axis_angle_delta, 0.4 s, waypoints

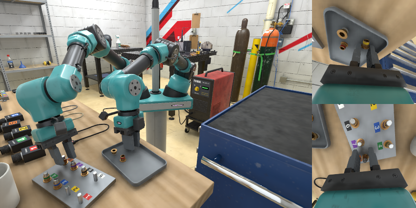R 803 -407 919, 25 25 -94, 69 -72 0, 25. L 753 -215 907, 20 3 -98, -74 66 -13, 19. Camera 1264 -222 1250, -92 16 -37, 17 99 0

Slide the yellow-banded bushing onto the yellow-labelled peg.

right position: -1.1 1.4 4.7; rotation: 0.87 -0.45 -0.19 9.7
left position: -0.3 -0.6 3.1; rotation: -0.87 0.42 0.26 14.1; gripper: 0.0
